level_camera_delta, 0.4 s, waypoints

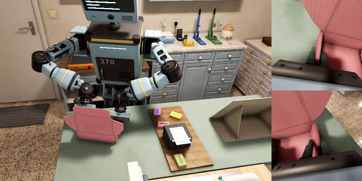R -286 824 825, -9 78 -62, -99 2 17, 25. L -90 844 782, -12 76 -64, -99 -1 17, 14. Base. Camera 870, 1 57 82, 100 -2 0

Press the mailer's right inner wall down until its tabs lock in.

R489502494495500503475 L500507500498500500499 B500500500
